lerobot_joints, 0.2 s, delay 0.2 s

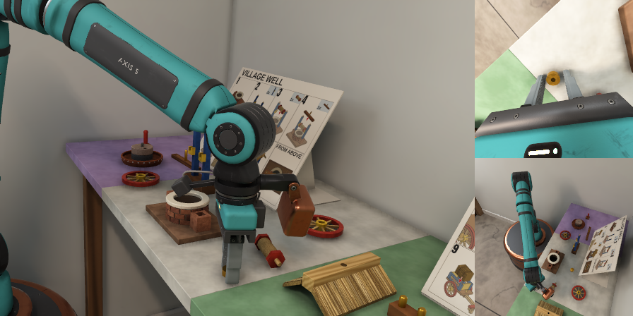R joints 64 8 107 0 66 -34, 348 -578 14, 0 0 -100, 50 87 0, 37. Camera -79 -1075 396, 62 73 -29, 77 -63 8
{"j1.pos": 63.6, "j2.pos": 7.6, "j3.pos": 106.6, "j4.pos": 0.1, "j5.pos": 65.6, "j6.pos": -33.6, "grip.pos": 34}

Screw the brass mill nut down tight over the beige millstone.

{"j1.pos": 63.6, "j2.pos": 7.7, "j3.pos": 106.6, "j4.pos": 0.0, "j5.pos": 65.7, "j6.pos": -33.6, "grip.pos": 0}
